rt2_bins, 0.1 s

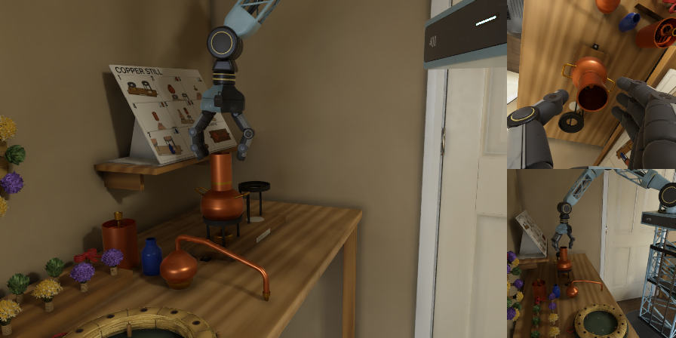R 600 -444 1070, 7 0 -100, 100 1 7, 86, tips 0 -53 176, 30 51 178, 0 56 178, -30 51 178. Camera 365 659 1227, 13 -97 -18, -99 -13 -2

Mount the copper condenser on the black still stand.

0 132 137 133 127 128 129 77 128 125 128 128 131 128 128 131 128 128 131 128
